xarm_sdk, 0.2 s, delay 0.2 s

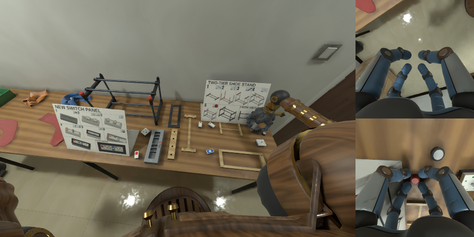R 458 -663 819, 0 0 -100, -48 88 0, 30, tips 0 -25 179, 25 0 179, 0 24 178, -25 0 178. L 455 949 1150, 0 0 -100, 0 -100 0, 30, tips 0 25 179, 25 0 179, 0 -25 179, -25 0 179. Base. Head -13 51. Camera 108 -17 1531, 61 -14 -78, -23 -97 0
right.set_servo_cartesian([457.7, -663.2, 818.5, -180.0, 0.0, -151.1])
right.set_gripper_position(132)
right.move_thumb(0.0, -25.5, 179.2)
right.move_index(25.2, 0.1, 179.2)
right.move_middle(0.2, 24.5, 178.4)
right.move_ring(-24.5, -0.3, 178.3)
left.set_servo_cartesian([454.9, 948.9, 1149.9, -180.0, 0.1, 0.0])
left.set_gripper_position(131)
left.move_thumb(0.0, 25.1, 178.7)
left.move_index(24.6, 0.0, 178.9)
left.move_middle(0.0, -24.6, 178.9)
left.move_ring(-24.6, 0.0, 178.9)
base.move(0.0, 0.0, 0.0)
head.move(-13.0, 51.4)

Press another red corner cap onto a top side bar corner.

right.set_servo_cartesian([457.6, -663.0, 818.4, -179.9, 0.0, -151.1])
right.set_gripper_position(84)
right.move_thumb(0.0, -19.5, 179.2)
right.move_index(19.2, 0.1, 179.2)
right.move_middle(0.2, 19.5, 178.8)
right.move_ring(-19.5, -0.3, 178.7)
left.set_servo_cartesian([454.9, 949.1, 1149.8, -180.0, 0.1, 0.0])
left.set_gripper_position(130)
left.move_thumb(0.0, 24.6, 178.2)
left.move_index(24.9, 0.0, 178.7)
left.move_middle(0.0, -24.9, 178.7)
left.move_ring(-24.9, 0.0, 178.7)
base.move(0.0, 0.1, 0.0)
head.move(-13.1, 51.4)
